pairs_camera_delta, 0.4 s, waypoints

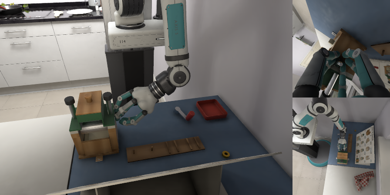R -92 69 641, -78 58 24, -1 38 -93, 25, tips 0 -19 146, 17 -6 145, 12 16 145, -9 21 146, -19 -12 146. Base. Camera 534, -1 -80 -60

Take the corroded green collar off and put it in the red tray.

position x=+27 y=-3 z=+5 rotation rx=+0.5 ry=+0.1 rz=-0.2 grip=-5 thumb thumb_x=+0 thumb_y=+1 thumb_z=-1 index index_x=-3 index_y=+1 index_z=-1 middle middle_x=-1 middle_y=-1 middle_z=-1 ring ring_x=-2 ring_y=-6 ring_z=-1 little little_x=+2 little_y=+6 little_z=-1 | base forward=+0 left=+0 turn_left=+0.0
